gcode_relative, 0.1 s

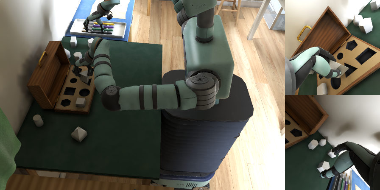R 571 -290 967, 0 0 -100, 100 0 0, 70, tips 13 -2 104, 17 81 105, 4 80 105. L 584 -26 897, 0 2 -100, -100 -2 0, 28, tips 13 -17 105, 18 -56 105, 3 -59 105. Base. Camera 299 790 1728, -1 -65 -76, -100 -5 5

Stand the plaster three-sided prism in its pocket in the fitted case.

T1 G91 G1 X0.0 Y0.0 Z0.0 A0.0 B0.0 C0.0 S69.6
T2 G91 G1 X0.0 Y-2.9 Z-4.0 A0.1 B0.0 C-0.9 S13.0
